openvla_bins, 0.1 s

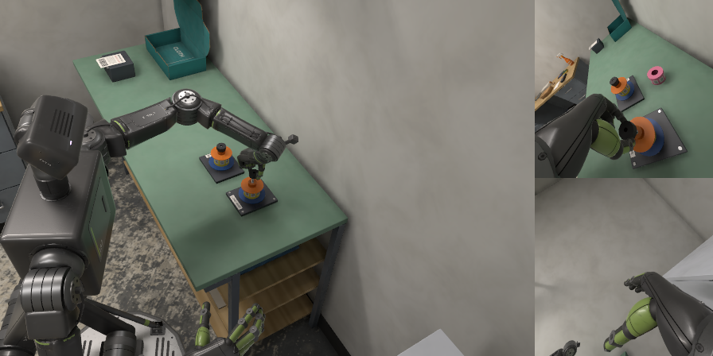R -75 268 977, 27 -71 65, 90 -6 -43, 96, tips 15 -12 123, 21 106 124, 4 106 125, -13 107 122, -28 104 102. L -47 -20 1633, -5 70 71, 61 59 -54, 17, tips 15 -23 124, 15 -66 125, 7 -45 63, -10 -43 56, -22 -42 51. Base. Camera 1301, 6 -69 -72

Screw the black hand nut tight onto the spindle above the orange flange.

128 128 128 128 128 128 255 128 128 128 128 128 128 128 128 128 128 128 128 128 128 128 127 129 130 130 128 128 7 128 128 128 128 128 128 128 128 128 128 128 128 128 128 128 128 128 128
